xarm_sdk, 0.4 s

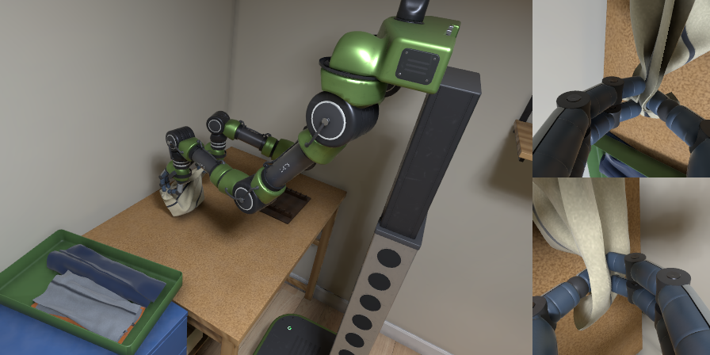R 677 -110 168, 60 -2 -80, 80 -3 60, 0, tips 0 -23 143, 12 -6 143, -12 -6 143. L 695 88 168, 60 -2 -80, -80 2 -60, 0, tips 0 26 143, 12 11 141, -12 12 140. Base. Camera -67 945 939, 33 -79 -52, -88 -45 13
right.set_servo_cartesian([677.1, -110.0, 168.1, 143.3, 0.0, 88.2])
right.set_gripper_position(0)
right.move_thumb(0.0, -23.2, 143.2)
right.move_index(11.5, -6.2, 143.4)
right.move_middle(-11.5, -6.5, 143.4)
left.set_servo_cartesian([694.5, 88.2, 168.3, -143.3, -0.2, -91.6])
left.set_gripper_position(0)
left.move_thumb(0.0, 26.4, 143.2)
left.move_index(11.5, 11.2, 141.0)
left.move_middle(-11.5, 11.6, 140.5)
base.move(0.0, 0.0, 0.0)

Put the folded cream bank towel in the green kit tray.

right.set_servo_cartesian([642.9, -107.8, 133.9, 147.6, -0.1, 88.2])
right.move_thumb(0.0, -8.0, 137.7)
right.move_index(11.5, -17.0, 136.7)
right.move_middle(-11.5, -16.4, 137.2)
left.set_servo_cartesian([660.6, 91.7, 133.8, -147.6, 0.1, -91.9])
left.move_thumb(0.0, 16.3, 139.7)
left.move_index(11.5, 16.9, 137.4)
left.move_middle(-11.5, 16.5, 138.2)
